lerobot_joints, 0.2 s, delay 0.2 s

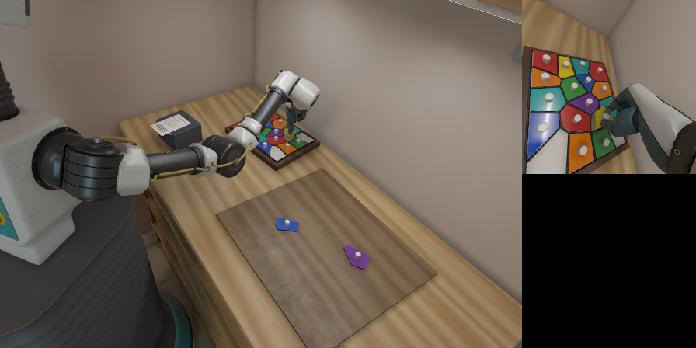R joints 67 24 53 35 -84 -34, 686 -403 65, 0 0 -100, 92 39 0, 1, tips 15 35 125, 16 60 125, 6 44 69, -10 41 61, -21 40 55. Torso joints 233. Base. Camera -301 -638 772, 70 24 -68, 36 -93 4
{"j1.pos": 67.0, "j2.pos": 23.7, "j3.pos": 53.3, "j4.pos": 35.0, "j5.pos": -83.7, "j6.pos": -34.5, "grip.pos": 2, "thumb_x.pos": 15.2, "thumb_y.pos": 35.4, "thumb_z.pos": 124.6, "index_x.pos": 15.5, "index_y.pos": 60.1, "index_z.pos": 125.4, "middle_x.pos": 6.0, "middle_y.pos": 43.6, "middle_z.pos": 69.0, "ring_x.pos": -10.2, "ring_y.pos": 40.8, "ring_z.pos": 61.3, "little_x.pos": -21.4, "little_y.pos": 40.3, "little_z.pos": 55.2, "t1.pos": 233.4, "forward.pos": 0.0, "left.pos": 0.0, "turn_left.pos": 0.0}

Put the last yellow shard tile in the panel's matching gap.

{"j1.pos": 65.8, "j2.pos": 23.4, "j3.pos": 52.3, "j4.pos": 34.9, "j5.pos": -81.5, "j6.pos": -34.8, "grip.pos": 0, "thumb_x.pos": 15.9, "thumb_y.pos": 39.9, "thumb_z.pos": 123.4, "index_x.pos": 16.2, "index_y.pos": 56.4, "index_z.pos": 124.8, "middle_x.pos": 5.9, "middle_y.pos": 43.4, "middle_z.pos": 69.3, "ring_x.pos": -9.9, "ring_y.pos": 40.5, "ring_z.pos": 61.4, "little_x.pos": -21.0, "little_y.pos": 40.2, "little_z.pos": 55.0, "t1.pos": 233.4, "forward.pos": -0.1, "left.pos": 0.2, "turn_left.pos": 0.0}
